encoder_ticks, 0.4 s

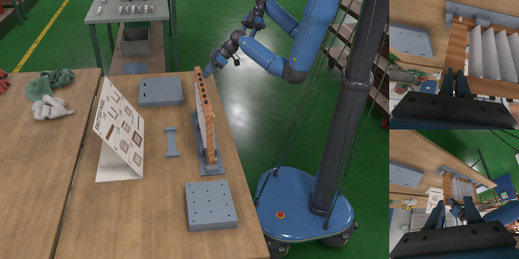R joints 21 -7 127 51 -111 -67, 403 -164 341, 25 69 -68, -94 34 0, 45. L joints -32 4 102 -34 -81 54, 533 75 252, 61 27 -74, -40 92 1, 11. Torso joints 845. Base. Camera 121 1463 982, 26 -77 -59, -95 -31 -2
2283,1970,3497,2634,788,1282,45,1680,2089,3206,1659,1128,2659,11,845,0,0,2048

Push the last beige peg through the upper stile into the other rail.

2284,1969,3498,2634,788,1281,45,1668,2082,3207,1640,1133,2678,0,845,0,0,2048
